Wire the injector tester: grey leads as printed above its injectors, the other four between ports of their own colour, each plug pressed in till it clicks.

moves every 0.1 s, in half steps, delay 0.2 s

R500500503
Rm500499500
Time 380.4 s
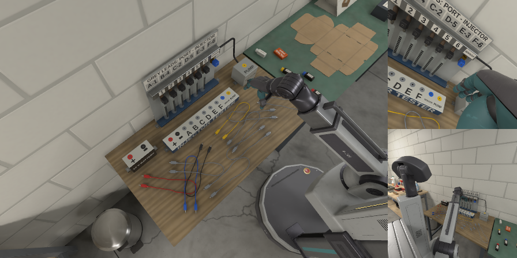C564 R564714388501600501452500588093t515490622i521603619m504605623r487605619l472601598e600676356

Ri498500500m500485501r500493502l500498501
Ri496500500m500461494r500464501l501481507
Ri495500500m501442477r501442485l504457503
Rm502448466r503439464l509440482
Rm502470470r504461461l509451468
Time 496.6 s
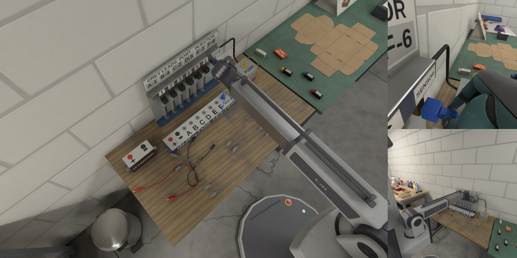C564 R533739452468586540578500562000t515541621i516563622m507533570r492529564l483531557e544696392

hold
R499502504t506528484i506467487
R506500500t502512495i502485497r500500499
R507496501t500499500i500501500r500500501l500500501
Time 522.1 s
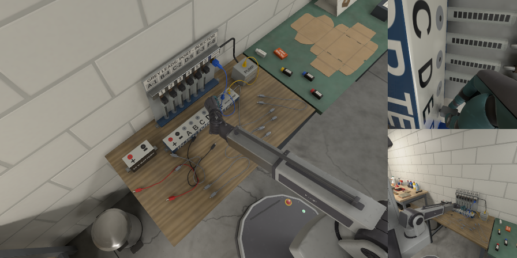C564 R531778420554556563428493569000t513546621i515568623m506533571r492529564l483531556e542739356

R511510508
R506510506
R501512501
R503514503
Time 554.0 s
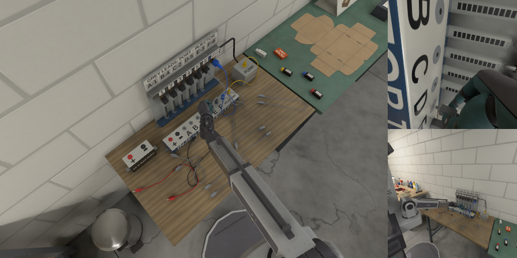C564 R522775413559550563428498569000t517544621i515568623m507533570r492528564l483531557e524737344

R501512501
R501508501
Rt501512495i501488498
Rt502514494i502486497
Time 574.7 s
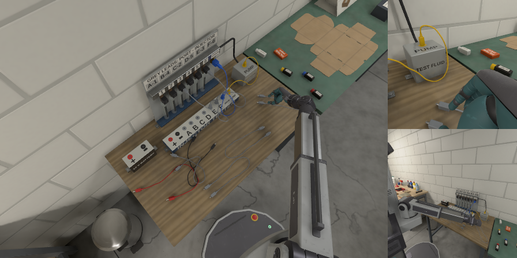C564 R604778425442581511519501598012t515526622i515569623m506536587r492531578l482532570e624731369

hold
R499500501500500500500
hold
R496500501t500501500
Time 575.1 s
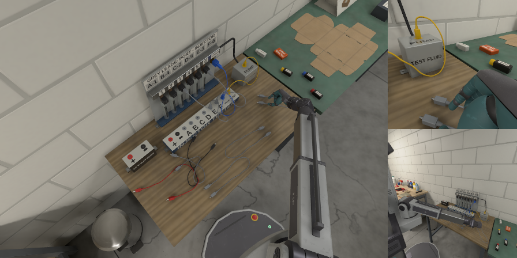C564 R606783425443581511520500598012t515526622i515569623m506536587r492531578l482532570e625736369

R483504503t500503500i500499500
R472510506500498497500t502515496i502486497m500499497r500499497l500500499
R465518507499498496500t500501500i500499500m499500500r499500500l500501501
R467526507499498496500t501507498i501493499m500500499r500500499l501500500
R476530504t501515495i502485496m500499496r500499496l501500497
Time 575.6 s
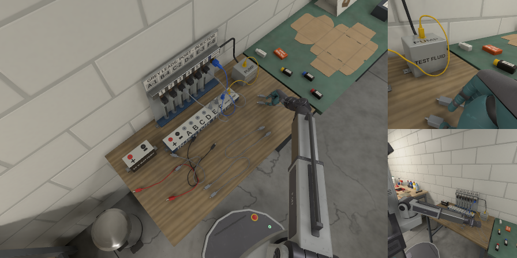C564 R603784426443582511519500598006t515530621i515566622m506536586r492531578l482532570e622736370

R486528503t499495502i499505501m500500501r500501500l500500501
R493522501t499490503i499510502r500500501
R497520500i498516503l500501502
Ri497519503l500501501
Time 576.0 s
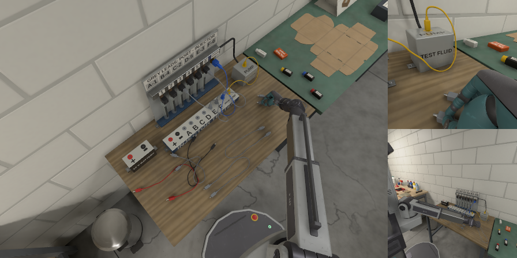C564 R598789427444582511518500598000t516537620i517553620m506536584r492531577l482532569e618740371

Ri496521503
Ri496524503
Ri495526502
R494522503i495526501
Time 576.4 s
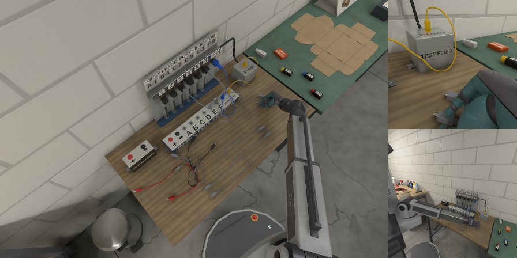C564 R598789426444582511518499598002t515528622i518554621m506536587r492531578l482533570e618741371

Ri498508500
R499488499t499498500i501494500
R501470499i502489500
R523458497
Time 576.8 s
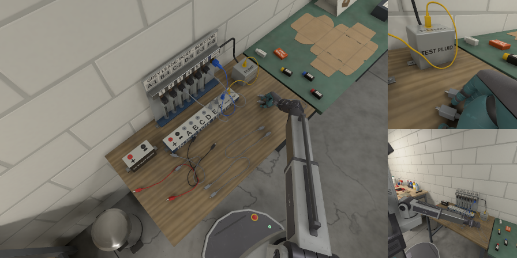C564 R597791427445583510518500598015t516528622i513581623m506536587r492531578l481533570e617742371

R548458492
R544472493i500498500
hold
hold
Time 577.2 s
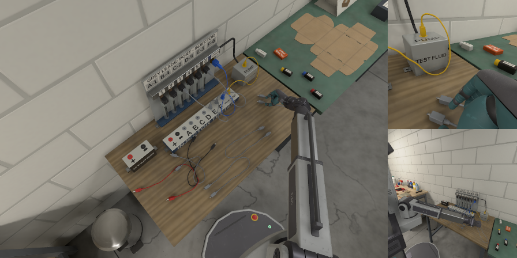C564 R604783425445583510518500598012t515526622i515570623m506536587r492531578l482533570e621736370

hold
hold
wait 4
R484504504500502497500
R470510510500504497500
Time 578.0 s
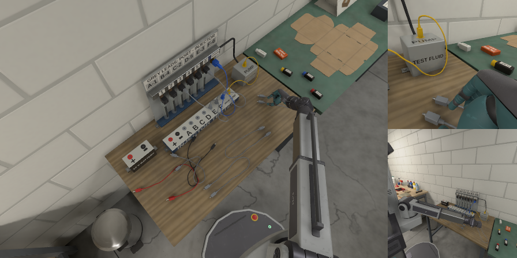C564 R605783425445583510518500598012t515526622i515569623m506536587r492531578l482533570e624735370

R466520511499506499500
R473528510499508499500
R480530508
R487528504
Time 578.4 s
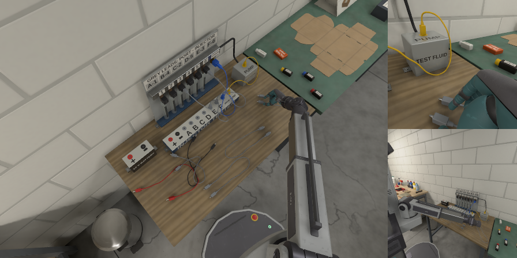C564 R600786427446583512521500598012t515526622i515569623m506536587r492531578l482533570e619736371

R494522503
R499516501
hold
hold
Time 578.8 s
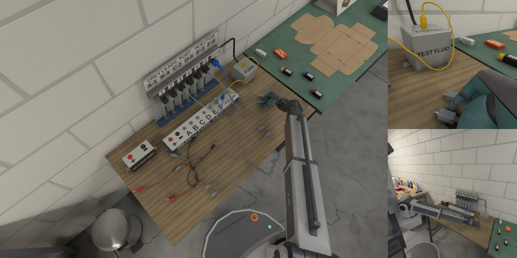C564 R597791428446584512523500597012t515526622i515569623m506536587r492531578l482533570e616741371

hold
R497502500t499503500i500495499
Rt499504500i501494499
Rt499504500i500496499
Rt499504500i500500501
Rt499504500i500502501
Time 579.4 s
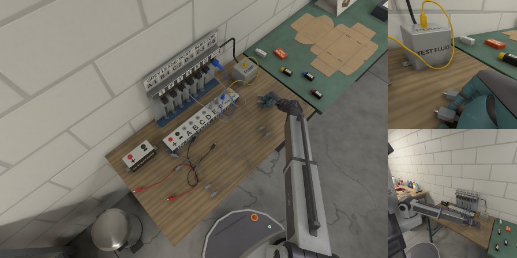C564 R598791428446584512523500597008t516527622i515565622m506536587r492531578l482533570e616742371

Rt499504500
Rt498505500i500497500
Rt498505500i500495499
Rt498505500i500495499
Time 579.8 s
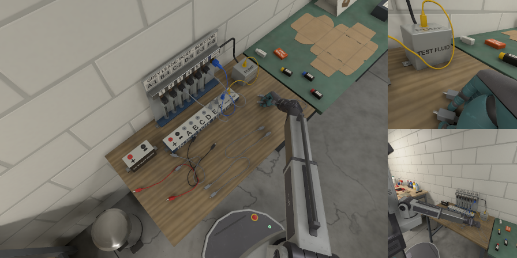C564 R597791428446584512523500597004t517531622i516566623m506536587r492531578l482533570e616742371

Rt498505500i500496500
Rt498503500i499504501
Rt499508497i500499500m500500499r500500498l501499500
Rt500515493i502489497m501498496r500499496l501499497
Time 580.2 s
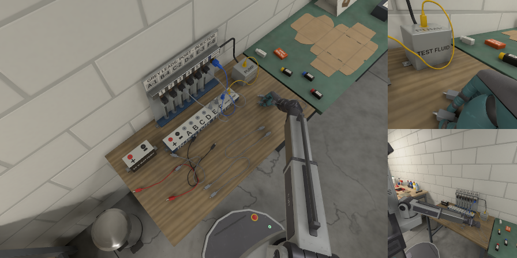C564 R597791428446584512523500597000t517535623i516562622m506536587r492531578l482533570e616742371

Rt501523490i503479494l502499496
R499500501t501517493i503482495m500498496r500499496
R499496501t500511497i502489498m500498496r500499496l502500496
R499488501t500508497i501491498m500498496r500499496l501499496
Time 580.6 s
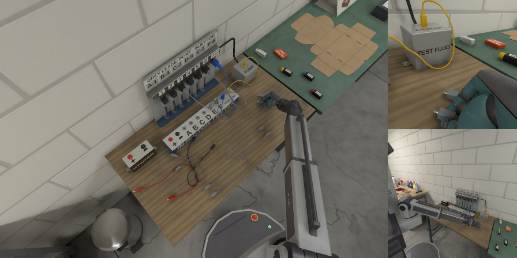C564 R597791428446584512523500597000t516539621i516562622m507535584r492530576l482532568e616742371

R499478501m500499496r500499496l501499496
R500466494i501492498m500499496r500499496l501499496
R500454486t501510496m500499496r500499496l501500496
R494442469503498492500m500499496r500499496
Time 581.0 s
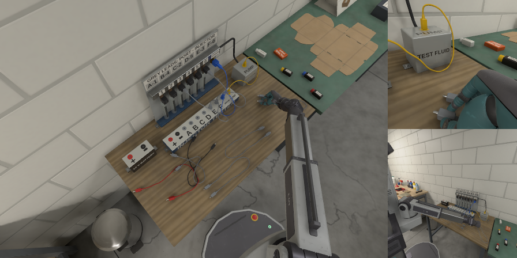C564 R597788428447584512523500597000t516537622i516562622m506533579r492529571l483531562e615740371

R483434449507492479500m500499496r500499496l500500498
R463432429510484467500m501499496r500500496l500500498
R445440417513478456500t501512496i501490498m501500496
R431448414514474449500t502514495i502488497
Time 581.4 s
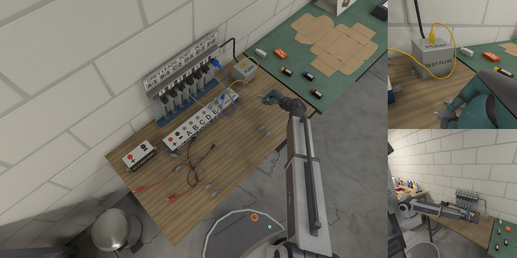C564 R597777421452587513520496598000t516538622i516562622m506532575r492528567l484530558e612729364

R418460418514474446500t502517493i502486496m500501498r500501498
R408468425514474446500t502518492i503484495m500501498r500501498
R400476434514474446500t502519491i503481494r500501498
R394484442514474446500t502520491i503480494
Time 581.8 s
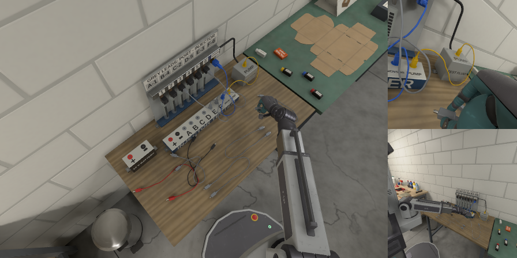C564 R584766404483597517499482598000t516538622i516562622m507532571r492528565l483531557e594717344

R388492450514472446500
R384498460514472446500
R380502470514474446500
R376508480516474445500t501513495i502486496r499500498
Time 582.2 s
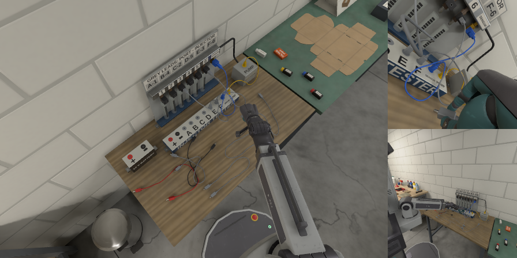C564 R560762390521593530469477592000t517539622i516562622m507533570r492529564l483531556e569713328

R376512491514474446500t501511496i502488497
R377516507514474449500t499510497i501491498
R380520521514474452500
R391526535514476455500
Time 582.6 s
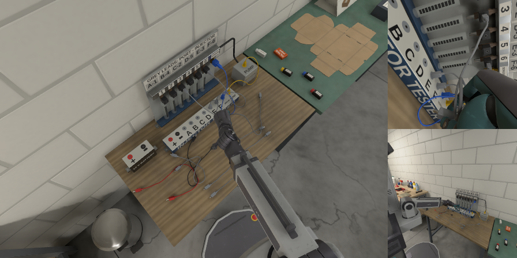C564 R538762387545578544447484583000t516538622i516562622m507533570r492529564l483531556e543718321

R408530549513480459500t501511496i502489498
R434530558507486470500t501510496i502490498
R463526562503492486500
R489522554t500513495i501488497
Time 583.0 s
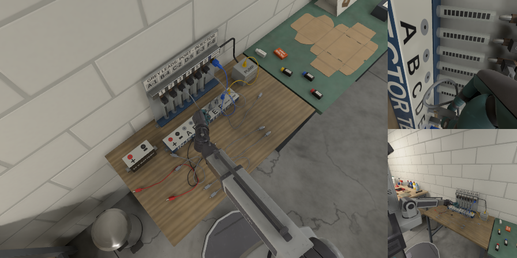C564 R514768395559553561429498571000t516539622i516563622m507533570r492529564l483530556e520728326

R503516542t501515494i502486496
R508508525t501513495i502488497
R506502511t500511496i501490498
hold
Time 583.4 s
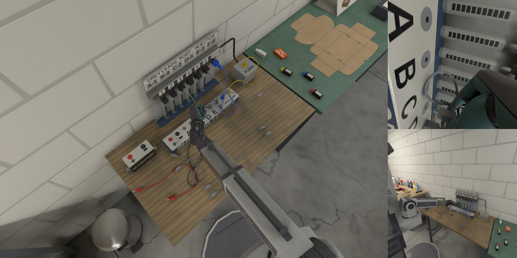C564 R511772405560550562428500569000t516539622i516563622m507533570r492529564l483530556e515733336

hold
hold
hold
R501502501
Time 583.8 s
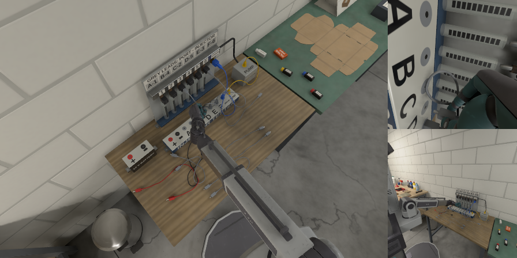C564 R511772406560550562428500569000t515539622i516563622m507533570r492529564l483530556e515734337

hold
R503500503
hold
R501500501
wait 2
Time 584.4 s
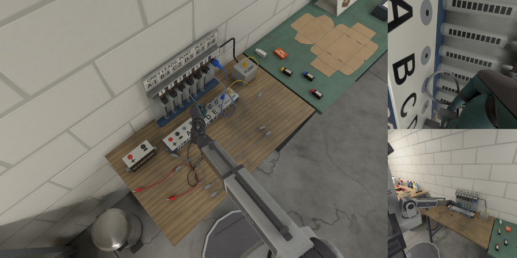C564 R512772406560550562428500569000t515539622i516563622m507533570r492529564l483530556e515734337

R501506501504500504500
R503510500507500510500
R503512500508500514500
R503512500507500513500
R501510501504500507500
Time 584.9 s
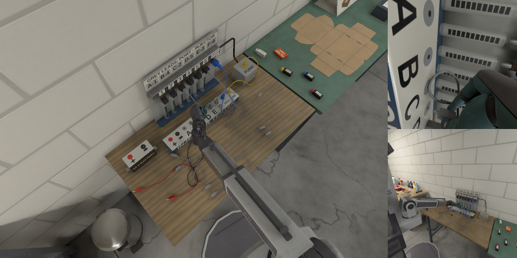C564 R512773406558551564428496569000t515539622i516563622m507533570r492529564l483530556e516735337

R501508501503500503500
R501508501
R501508501
R503510503
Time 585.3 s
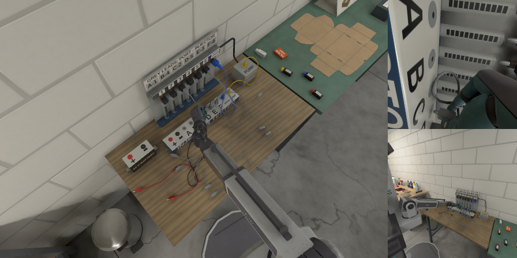C564 R512775406555552566428489569000t515539622i516563622m507533570r492529564l483530556e518738336

R503510503
R501508501
Rt502513495i502488497
Rt502515494i502486496
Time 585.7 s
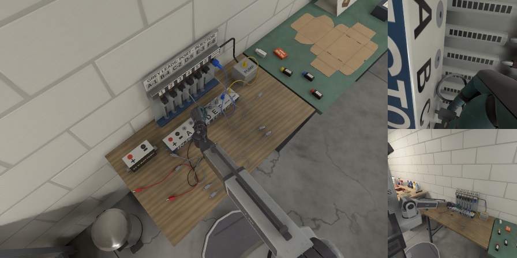C564 R512777406555551566428489569000t515539622i516563622m507533570r492529564l483530556e518740336

Rt502517493i502483496
Rt503522490i504478493r500500499
R503506503499500499500t505532482i506467486m500500501l501500502
R503508503t506535479i507463483
